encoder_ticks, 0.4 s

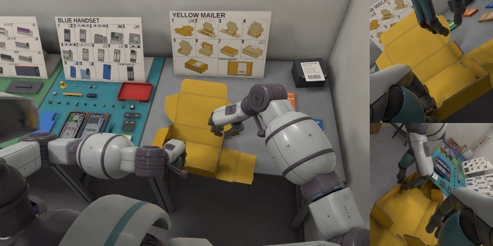R joints 56 56 -38 109 91 -72 -62, 616 -239 125, 17 1 -99, -7 100 0, 24, tips 21 36 153, 30 80 155, 6 80 154. L joints 63 23 -80 126 9 -104 83, 485 -92 42, 0 0 -100, -100 0 0, 0, tips 22 -47 152, 30 -65 154, 6 -65 154. Torso joints 496. Base. Camera 22 -358 986, 55 25 -79, 29 -95 -10
2681,2685,1614,3288,3086,1224,1344,24,21,36,153,30,80,155,6,80,154,2764,2306,1141,3476,2155,867,2992,0,22,-47,152,30,-65,154,6,-65,154,496,0,0,2048

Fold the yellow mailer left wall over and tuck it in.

2681,2685,1614,3289,3085,1224,1345,24,21,36,153,30,80,155,6,80,154,2761,2271,1147,3450,2143,836,3011,0,24,-67,145,29,-51,148,7,-59,151,496,0,0,2048
